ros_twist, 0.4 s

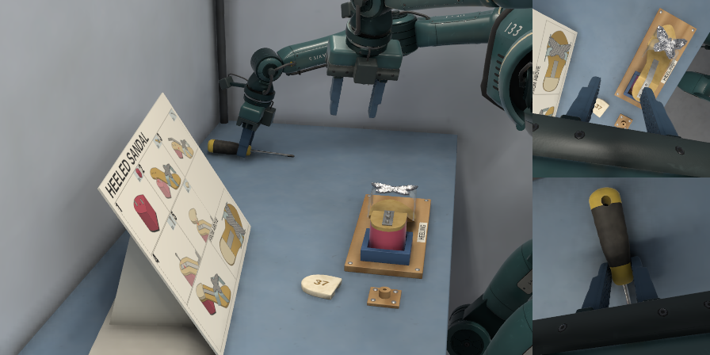R 682 -144 17, 27 0 -96, 4 -100 1, 27. L 364 270 269, 19 -28 -94, -95 -29 -10, 52. Base. Camera 160 1526 683, 25 -89 -39, -96 -26 -2

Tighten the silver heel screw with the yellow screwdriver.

right_twist: {linear: {x: -0.029, y: 0.035, z: 0.080}, angular: {x: 0.08, y: 0.06, z: 0.19}}
right_gripper: {position: 0.001}
left_twist: {linear: {x: 0.000, y: 0.000, z: 0.000}, angular: {x: 0.00, y: 0.00, z: 0.00}}
left_gripper: {position: 0.052}
cmd_vel: {linear: {x: 0.000, y: 0.000}, angular: {z: 0.000}}
